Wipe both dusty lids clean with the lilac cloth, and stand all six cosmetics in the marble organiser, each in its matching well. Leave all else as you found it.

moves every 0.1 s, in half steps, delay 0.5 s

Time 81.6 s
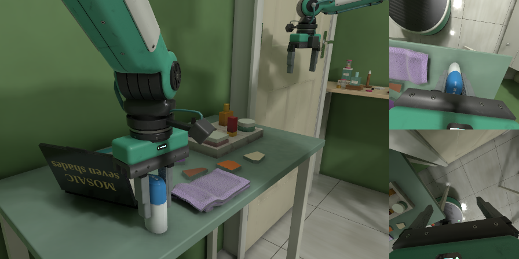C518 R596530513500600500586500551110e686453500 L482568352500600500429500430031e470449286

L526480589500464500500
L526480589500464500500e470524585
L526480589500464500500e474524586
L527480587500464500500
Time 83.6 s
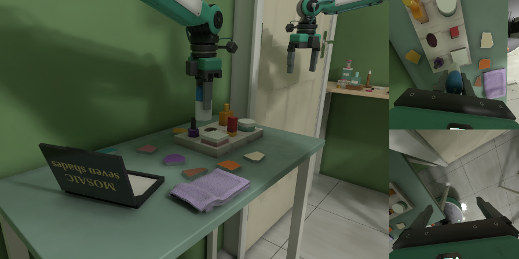C518 R596530514500600500586500551110e686453500 L506545443500600500544500410031e461462369

L506554517502484501500
L503538503
L501520498
hold
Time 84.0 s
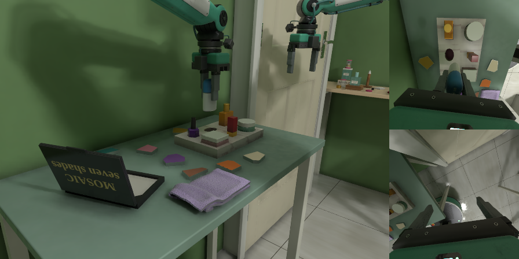C518 R596530514500600500586500551110e686453500 L511545461501600499567499425031e467465384

hold
hold
hold
hold
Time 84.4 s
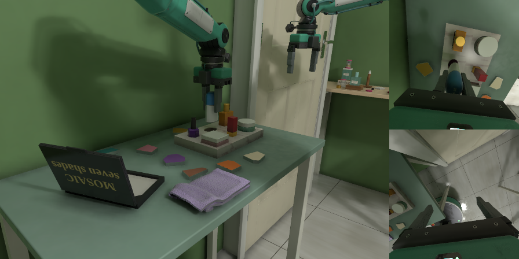C518 R596530514500600500586500551110e687453500 L512556465500600500574500433031e470471387

L499498497
hold
L499498497
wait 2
L501508498500498500500
L498518499502498501500
L498522499
L500518500
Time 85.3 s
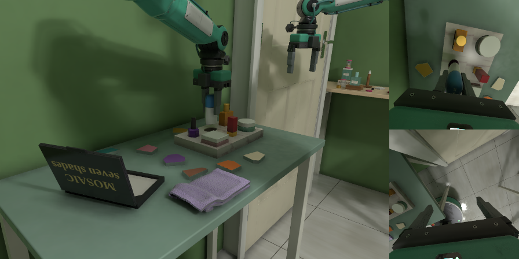C518 R596530514500600500586500551110e686453500 L512556465500600500574500433031e470471387

L501516498
L501516498
L501516498
L501516498
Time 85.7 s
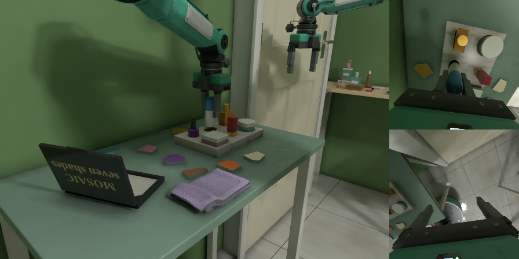C518 R596530514500600500586500551110e686453500 L512560465500600501574501433031e471473387

L501512498
L501510498
hold
hold
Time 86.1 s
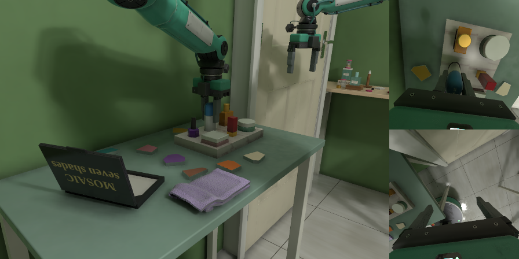C518 R596530514500600500586500551110e686453500 L512564465500600501574501433031e472475387

hold
L499502497500498500514
hold
L499500497500500500500
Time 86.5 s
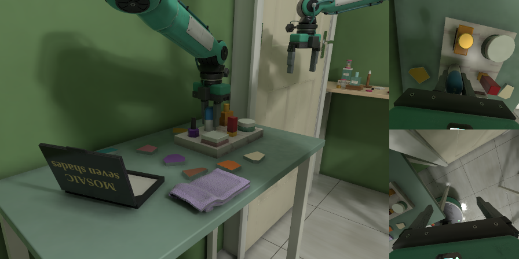C518 R596530514500600500586500551110e686453500 L512566465500600501574501433031e472476387

hold
hold
hold
L501478498
L501458498
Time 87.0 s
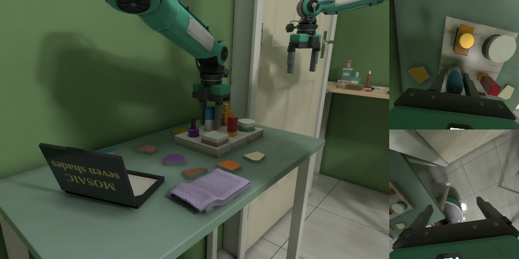C518 R596530514500600500586500551110e686453500 L512567465500600501575501434045e472476387

L501438496e488466498
L499428491
L491426478
L484432458
L476438440
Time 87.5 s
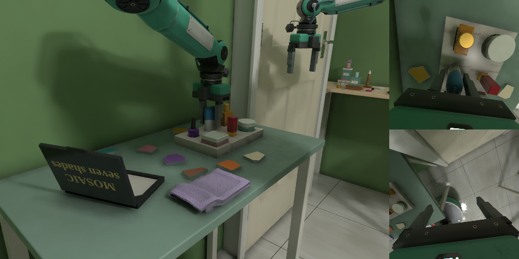C518 R596530514500600500586500551110e686453500 L512564465500600501575501434045e471474387

L471446429
L473454430
L476460438e477474442
L483468455e484476458
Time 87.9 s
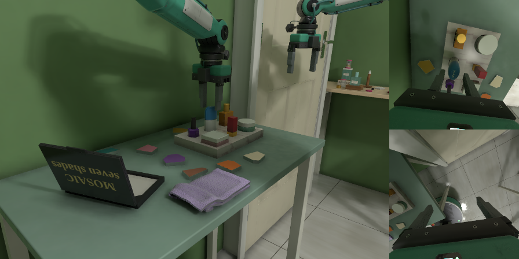C518 R597530514500600500586500551110e686453500 L511549462500600501575501434045e466466381

L488480470
L493490485
hold
hold
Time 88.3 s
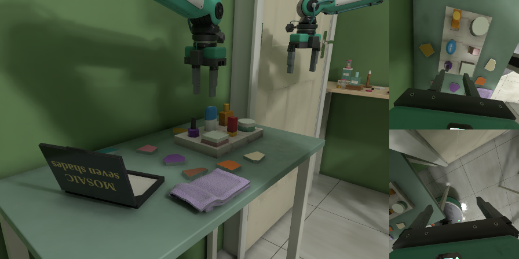C518 R596530513500600500586500551110e686453500 L505538447500600501575501434045e459459366

hold
hold
hold
hold
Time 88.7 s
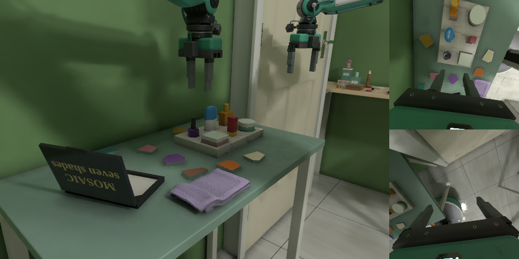C518 R596530514500600500586500551110e686453500 L502534442500600501575501434045e458457362

hold
hold
hold
hold
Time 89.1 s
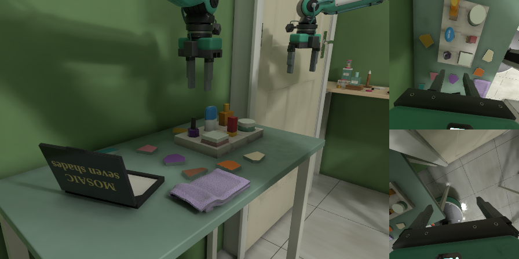C518 R596530513500600500586500551110e686453500 L502534442500600501575501434045e458457362

hold
hold
hold
hold
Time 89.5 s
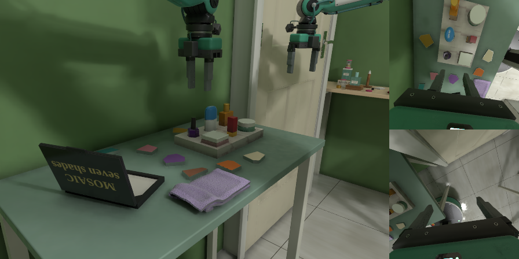C518 R596530513500600500586500551110e686453500 L502534442500600501575501434045e458458362

done
